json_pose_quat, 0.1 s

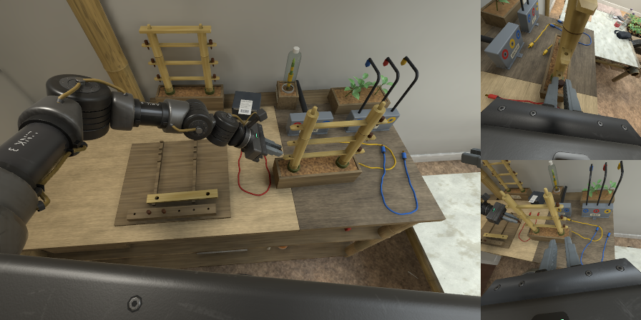R 422 -453 398, 69 38 -62, 48 -88 0, 17. L 550 -77 197, 14 -80 -59, -98 -18 1, 12. Base. Head 5 57. Camera 120 5 795, 54 4 -84, 8 -100 0
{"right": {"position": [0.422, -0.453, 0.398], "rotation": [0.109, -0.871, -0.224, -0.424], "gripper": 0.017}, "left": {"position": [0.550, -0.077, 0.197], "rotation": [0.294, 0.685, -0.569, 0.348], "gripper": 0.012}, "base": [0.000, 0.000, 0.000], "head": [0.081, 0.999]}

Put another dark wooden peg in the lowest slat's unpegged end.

{"right": {"position": [0.422, -0.452, 0.398]}, "left": {"position": [0.551, -0.084, 0.197], "gripper": 0.000}}
